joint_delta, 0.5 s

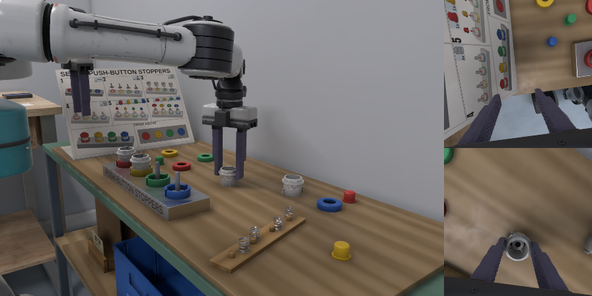R joints 84 28 -93 71 -93 83 -154, 561 -177 45, 0 0 -100, 30 -95 0, 50. L joints 98 65 -89 119 -83 95 -131, 386 280 166, 0 0 -100, -10 -99 0, 67. Torso joints 309. Base. Camera -78 -865 344, 65 72 -25, 75 -67 0

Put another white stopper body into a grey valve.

R544545519625519549679488 B500500500
